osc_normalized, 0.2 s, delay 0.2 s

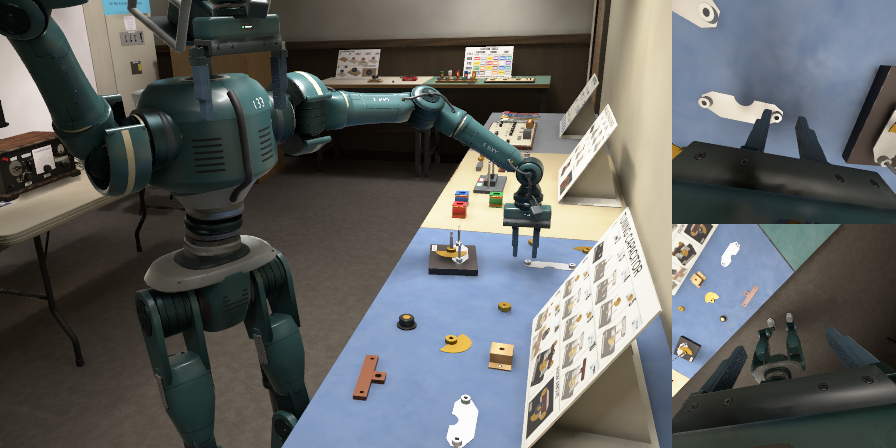R 393 -137 510, 0 0 -100, 0 -100 0, 110. L 363 661 38, 1 -1 -100, -85 -53 0, 35. Base. Camera 1123 -587 631, -72 60 -34, 65 76 -4

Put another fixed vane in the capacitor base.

[0.000, 0.000, 0.000, 0.000, 0.000, 0.000, -1.00, 0.007, 0.050, -0.031, 0.000, 0.000, 0.000, 0.37, 0.000, 0.000, 0.000]
